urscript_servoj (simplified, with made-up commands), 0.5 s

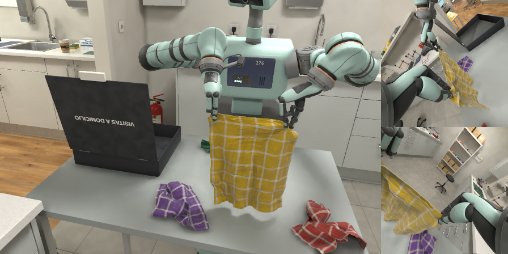R joints 95 45 -58 86 93 -100 92, 611 -85 298, 5 7 -100, 100 0 5, 0, tips 8 36 105, 14 43 105, 5 39 53. L joints 94 42 -52 57 135 -97 -10, 615 101 296, 2 -1 -100, -25 97 -1, 0, tips 11 -31 105, 15 -42 105, 5 -38 53. Torso joints 252. Base. Camera 1310 -9 598, -89 -18 -43, -20 98 1
right: servoj([1.6579, 0.7936, -1.0090, 1.5040, 1.6274, -1.7516, 1.5992])
right: rq_move(255)
right: set_thumb([0.008, 0.036, 0.105])
right: set_index([0.014, 0.043, 0.105])
right: set_middle([0.005, 0.039, 0.053])
left: servoj([1.6417, 0.7340, -0.9096, 0.9897, 2.3539, -1.6849, -0.1830])
left: rq_move(255)
left: set_thumb([0.011, -0.031, 0.105])
left: set_index([0.015, -0.042, 0.105])
left: set_middle([0.005, -0.038, 0.053])
set_torso([0.252])
set_base([0.000, 0.000, 0.0000])

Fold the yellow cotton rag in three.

right: servoj([1.5563, 0.7842, -1.0277, 1.5725, 1.3792, -1.6177, 1.6166])
right: set_thumb([0.014, 0.053, 0.100])
right: set_index([0.016, 0.028, 0.100])
right: set_middle([0.005, 0.038, 0.053])
left: servoj([1.5607, 0.7236, -0.8928, 1.0057, 2.2462, -1.5812, -0.2915])
left: set_thumb([0.014, -0.049, 0.099])
left: set_index([0.018, -0.027, 0.098])
left: set_middle([0.005, -0.037, 0.053])
